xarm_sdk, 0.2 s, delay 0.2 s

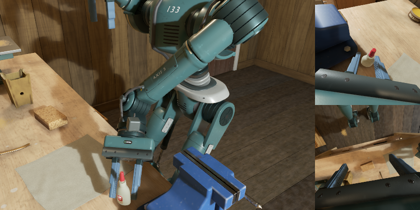R 352 5 1190, 0 0 -100, 0 100 0, 110. L 518 398 910, 52 56 -65, 73 -68 -1, 36. Camera 703 779 1354, -51 -71 -48, -81 58 0
right.set_servo_cartesian([352.4, 4.9, 1189.8, 180.0, 0.0, -180.0])
right.set_gripper_position(850)
left.set_servo_cartesian([517.6, 398.5, 910.4, -179.1, -49.8, 46.4])
left.set_gripper_position(275)

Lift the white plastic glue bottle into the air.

right.set_servo_cartesian([352.7, 5.3, 1189.7, 179.8, -0.2, -180.2])
left.set_servo_cartesian([517.0, 398.0, 913.4, -179.1, -49.8, 46.5])
left.set_gripper_position(1)
